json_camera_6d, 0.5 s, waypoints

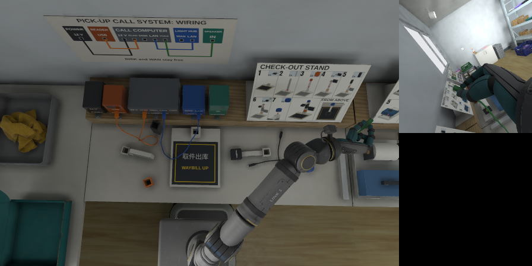R 452 -19 762, 58 -72 38, 81 58 -13, 0, tips 13 30 105, 13 49 106, 5 38 53. Base. Camera 1314, 0 -22 -98
{"arm": {"position": [0.452, -0.019, 0.762], "rotation": [0.125, -0.378, -0.917, 0.805, 0.579, -0.129], "gripper": 0.000, "thumb": [0.013, 0.030, 0.105], "index": [0.013, 0.049, 0.106], "middle": [0.005, 0.038, 0.053]}, "base": [0.000, 0.000, 0.000]}

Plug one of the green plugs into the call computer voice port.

{"arm": {"position": [0.452, -0.019, 0.762], "rotation": [0.126, -0.378, -0.917, 0.805, 0.579, -0.128], "gripper": 0.000, "thumb": [0.014, 0.037, 0.103], "index": [0.014, 0.042, 0.103], "middle": [0.005, 0.038, 0.053]}, "base": [0.000, 0.001, 0.001]}
